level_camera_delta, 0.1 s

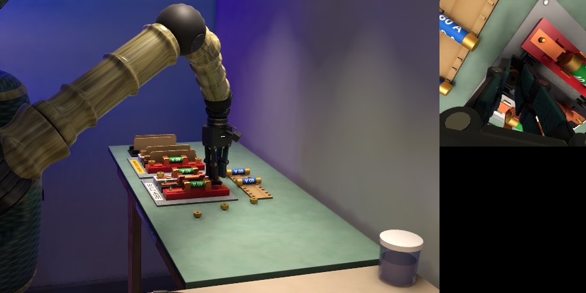R 8 564 1807, 0 100 0, -78 0 -62, 18. Base. Camera 621, 1 26 97, 100 -3 0

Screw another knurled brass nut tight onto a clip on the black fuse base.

R499499501499533499510 B500500500
